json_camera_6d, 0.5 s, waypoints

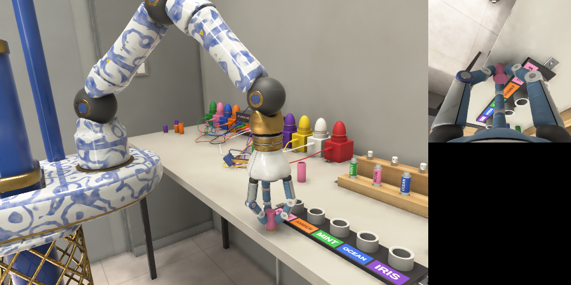R 119 154 654, 8 97 25, 87 -19 46, 19, tips 0 -17 148, 16 9 148, -15 9 147. Base. Camera 360, -7 -96 -26
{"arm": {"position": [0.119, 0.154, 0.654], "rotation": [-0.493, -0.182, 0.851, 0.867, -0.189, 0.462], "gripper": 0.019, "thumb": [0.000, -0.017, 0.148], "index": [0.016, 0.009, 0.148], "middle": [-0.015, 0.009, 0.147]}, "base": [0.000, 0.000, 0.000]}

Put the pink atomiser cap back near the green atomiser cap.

{"arm": {"position": [0.112, 0.101, 0.662], "rotation": [-0.493, -0.181, 0.851, 0.867, -0.189, 0.462], "gripper": 0.004, "thumb": [0.000, -0.009, 0.144], "index": [-0.003, 0.001, 0.138], "middle": [0.004, 0.002, 0.137]}, "base": [0.000, 0.000, 0.000]}
